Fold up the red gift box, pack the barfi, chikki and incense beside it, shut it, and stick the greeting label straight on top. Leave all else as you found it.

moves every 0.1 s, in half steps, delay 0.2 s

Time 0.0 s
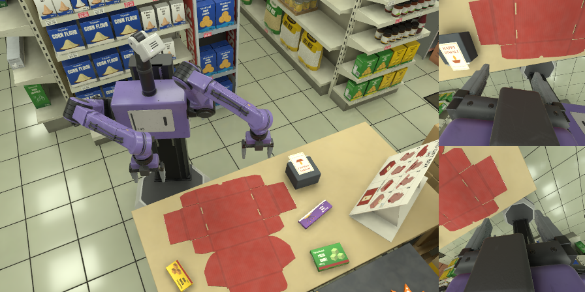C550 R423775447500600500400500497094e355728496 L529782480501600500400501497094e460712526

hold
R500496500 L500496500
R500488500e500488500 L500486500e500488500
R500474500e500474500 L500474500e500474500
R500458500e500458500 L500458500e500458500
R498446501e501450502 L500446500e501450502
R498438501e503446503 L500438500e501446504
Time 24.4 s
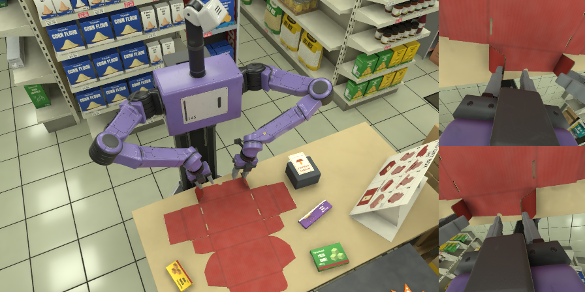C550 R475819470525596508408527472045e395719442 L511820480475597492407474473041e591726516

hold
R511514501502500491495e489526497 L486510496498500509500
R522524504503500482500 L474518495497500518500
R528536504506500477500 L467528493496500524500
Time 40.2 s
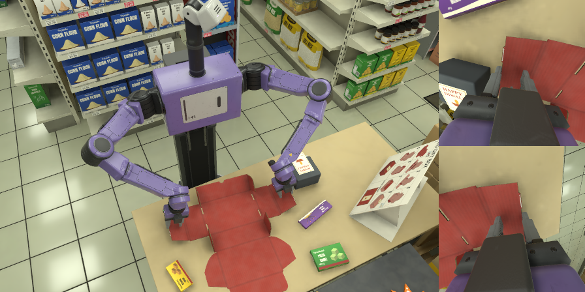C550 R442828427477597494407476473043e389724443 L562828463522597508407524472043e590726514

R571482517506498477500 L431484478492502523500
R574492519513498457500e456518506 L426492475487502543500e526516526
R574504519514500448500e440532507 L426504475485502550500e538532537
R571520517516500448500e439548505 L429520476486500554500
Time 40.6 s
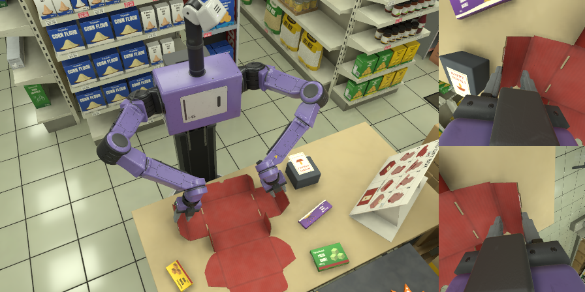C550 R451822430468594491409467473042e403718440 L553822460531595510410532472042e582721505

R565534517517500449500 L436534479487500551500
R549542511513500459500 L454540484489500543500
R524542504510500470500 L478542490492500531500
R481534491 L521534502
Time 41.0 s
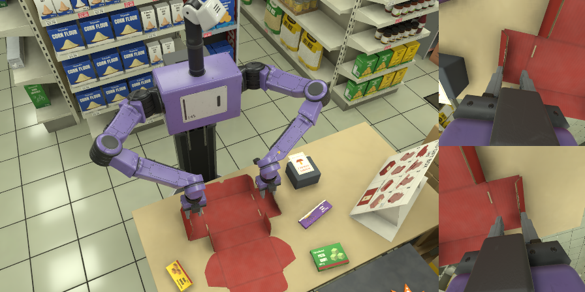C550 R464821434496600499404496471039e394723441 L540821457504600501404504472039e587726510

R449520481502500493500 L556524513500500506500e530518546
R427514477499500502500 L575518522501500496500e528510546
R424528482496500507500 L576530526502500491500e520512534
R440550486495500512500 L558550521503500487500e507518510
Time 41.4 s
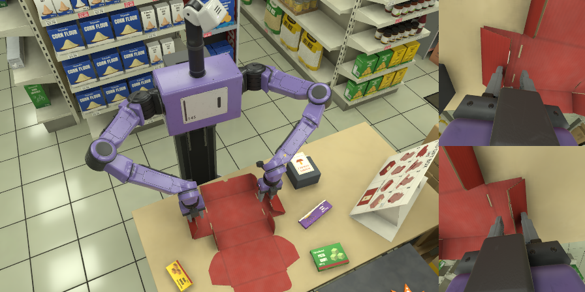C550 R463827433508600503405509471040e387728443 L541826456491600498404491472040e591730515

R461562488496500514500 L538560510504500486500e494522487
R483548490497500511500 L519548503
R493526496 L508526500
L502508501499498498500
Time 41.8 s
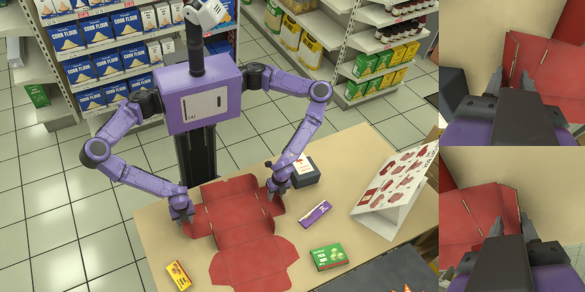C550 R452833430503600501404503471040e383731444 L551833460497600500404497472040e593733518

R499500502500500500488 L499500502499498498488
R501498502500500500500
hold
hold
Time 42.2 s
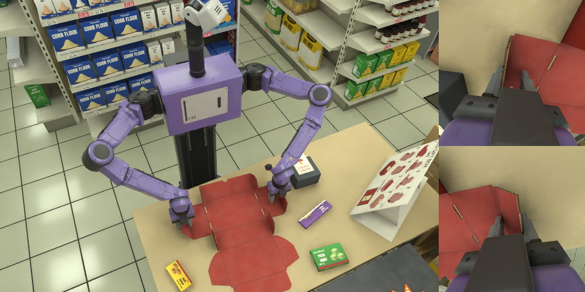C550 R451836430500600500404500471032e385732444 L553836460500600500404500471029e593734517

hold
R500500500500500500472 L498500501500500500472
hold
hold
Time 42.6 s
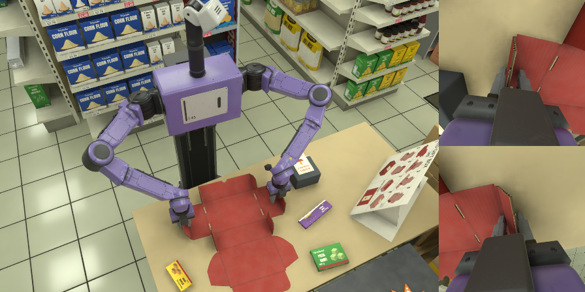C550 R452836430500600500404500471014e385732443 L553836460500600500404500471014e592734517

hold
hold
hold
R505490503498500507500 L496490499502500493500
R514480504496500514500 L488478495505500488500
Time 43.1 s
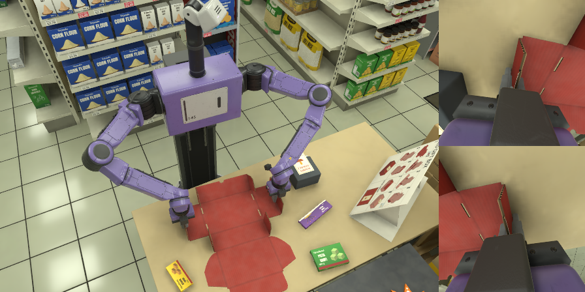C550 R452836430500600500404501471007e385732444 L552836460500600500404500471007e592734517

R523466508494500523500 L477466492507500479500
R534458509493500525500 L468458490507500475500
R539454512491500527500 L460454491509500473500
R541454513493500525500e584466487 L457454489507500475500e446462442
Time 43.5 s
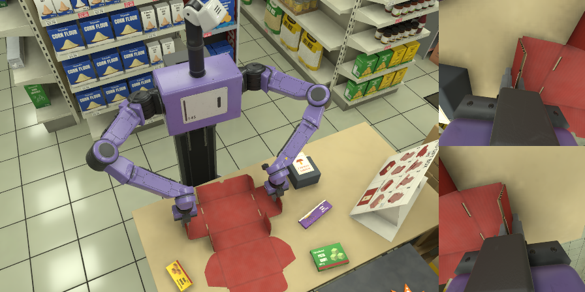C550 R453832430487599496405486472007e393727441 L551832459513599504405514472007e588730510

R541458513493500521500e573472492 L459458489507500479500e451472452
R541464513496500514500 L459464489504500486500e458478462
R546466514 L454466486e470482475
R552468516501500496500 L446468484499500504500
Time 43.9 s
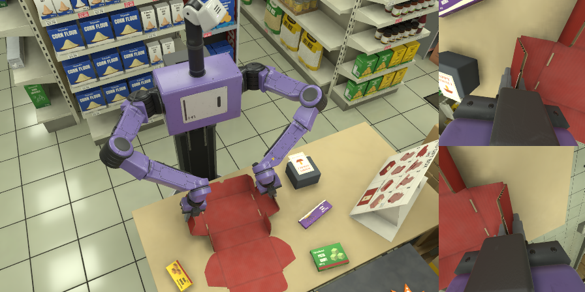C550 R457823432470595491409469473009e407721439 L547823458530595509409531473008e579723501

R561472518504500486500 L439472482496500514500
R566482519505500480500 L436482481495500518500
R570492520506500476500e501508498 L434492479494500523500e499508498
R568502520507500475500 L434502481492500523500
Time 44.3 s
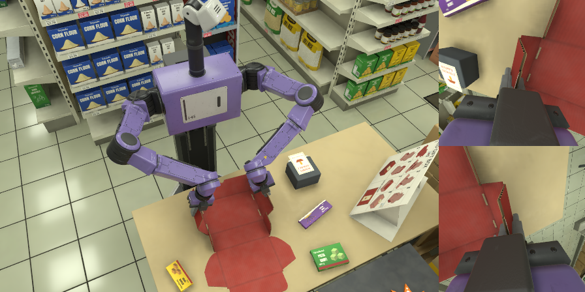C550 R466817434472596492408471473007e412717440 L538817456527596509408528473007e576720499

R550508515 L452506484495500518500
R521512507503500489500 L477510494495500512500
R480512495503500489500 L518510505497500511500
R448512484504500486500e418512504 L552512514496500514500
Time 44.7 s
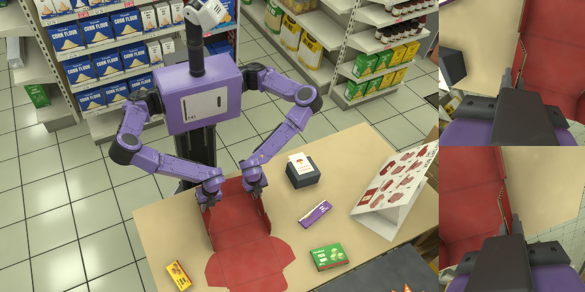C550 R474815437482598495406481472007e412719440 L530815453518598506406519472007e575721498

R425522478505500482500e389522511 L575520522495500518500
R419532477507500479527e378536518 L579532523493500521527
R430540480507500479500 L571538522493500521500
R443532483505500482535 L558532515495498518538
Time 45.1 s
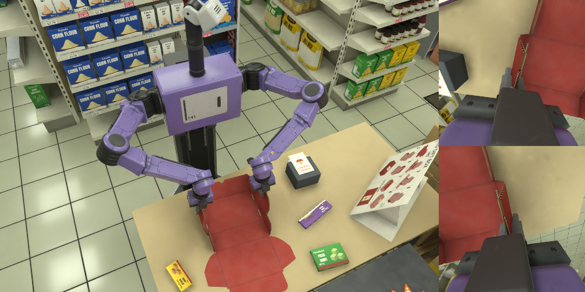C550 R466816434490599497405489471011e402720440 L538816456510599503405511472009e583722505

R457518489503500487500 L541518513497498511500e532522547
R471504487502500493500 L531504506500500506500
R493490460506500500500 L525492472505500505500
R513482428514500504497 L527482434512500505497
